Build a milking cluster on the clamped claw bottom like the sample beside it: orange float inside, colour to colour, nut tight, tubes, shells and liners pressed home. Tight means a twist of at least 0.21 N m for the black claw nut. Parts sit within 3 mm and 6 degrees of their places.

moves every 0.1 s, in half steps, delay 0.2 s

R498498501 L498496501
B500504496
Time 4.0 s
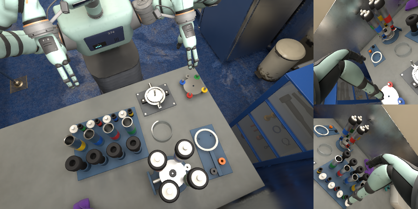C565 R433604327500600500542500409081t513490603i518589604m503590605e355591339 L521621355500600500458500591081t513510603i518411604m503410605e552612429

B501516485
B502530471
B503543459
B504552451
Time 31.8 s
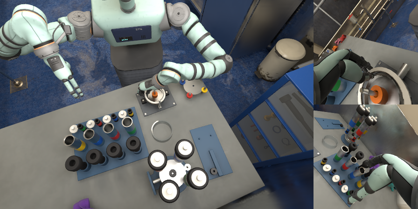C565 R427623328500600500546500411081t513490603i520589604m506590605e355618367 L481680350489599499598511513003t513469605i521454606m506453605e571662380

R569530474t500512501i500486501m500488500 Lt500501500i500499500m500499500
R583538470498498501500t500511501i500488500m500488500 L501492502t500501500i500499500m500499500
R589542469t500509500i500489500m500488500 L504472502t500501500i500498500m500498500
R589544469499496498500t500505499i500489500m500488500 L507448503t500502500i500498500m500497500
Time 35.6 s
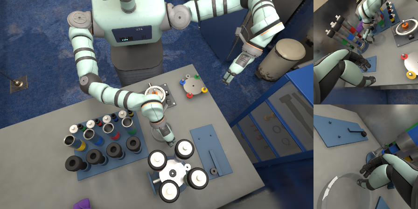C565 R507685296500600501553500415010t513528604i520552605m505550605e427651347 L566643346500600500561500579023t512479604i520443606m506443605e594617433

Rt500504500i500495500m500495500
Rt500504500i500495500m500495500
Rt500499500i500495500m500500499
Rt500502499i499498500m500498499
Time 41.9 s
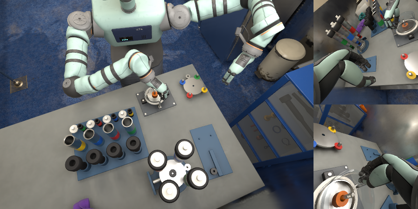C565 R501671343509599492579488439000t512533604i520544605m504544606e409653344 L566643346500600500561500579023t512479604i520443606m506443605e594617433

R496506509
R498508504
R502504499
R505500497
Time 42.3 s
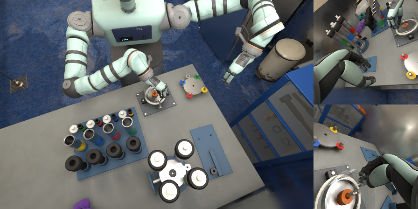C565 R500673344511599489578485440000t512533604i520544605m504544606e408655344 L566643346500600500561500579023t512479604i520443606m506443605e594617433

R503504498
R502510499
R502512499
R500508500
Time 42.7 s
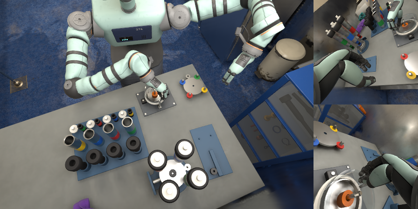C565 R501675343511599489578485440000t512533604i520544605m504544606e409656345 L566643346500600500561500579023t512479604i520443606m506443605e594617433

R498504501
R498500501499500498500
hold
Rm499484490
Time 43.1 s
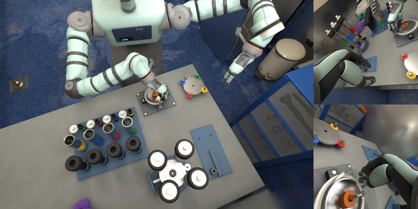C565 R502677343511599489578484440000t511533604i520544605m504544606e408658345 L566643346500600500561500579023t512479604i520443606m506443605e594617433

Rt501523489i497489495m500488493
Rt500508497i499496499m500496498
R498496501t500499500i500501500m499500500
R498496501t500499500i501501500m499501500
R499494503t500499500i500502500m499502500
R498480504t500498500i500502500m499502500
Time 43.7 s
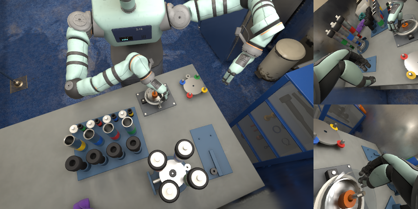C565 R502677343511599489578484440003t512531604i520546605m504546606e408658345 L566643346500600500561500579023t512479604i520443606m506443605e594617433

R497466502t500495500i500505500m500507500
R498452501t501492500i500508500m501509499
R498444501t501494500m501507499
R497452502
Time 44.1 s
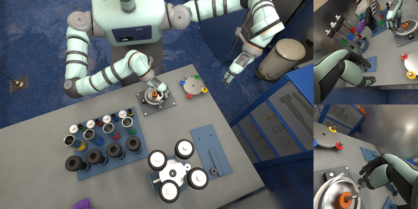C565 R502670343511599489578484440013t512527604i520551605m504552606e409653344 L566643346500600500561500579023t512479604i520443606m506443605e594617433

R497466502m501501500
R498480501
hold
hold
